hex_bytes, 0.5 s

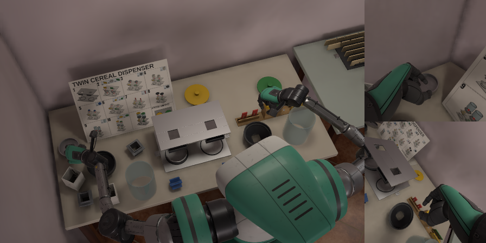R 298 1453 900, 1 100 -1, -66 1 75, 7, tips 15 31 124, 15 63 126, 7 44 74, -10 41 66, -22 39 59. L -491 1645 844, -13 76 64, 99 14 5, 9, tips 15 -30 124, 15 -63 125, 6 -44 75, -10 -40 66, -21 -39 59. Base. Camera 2464, -2 86 50, 100 2 0

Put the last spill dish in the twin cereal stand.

800800800800800800EC38008008008008008008008008008008008008008008007758138BA8127FC7EAE84800800800800800800800800800800800800800800800800800800
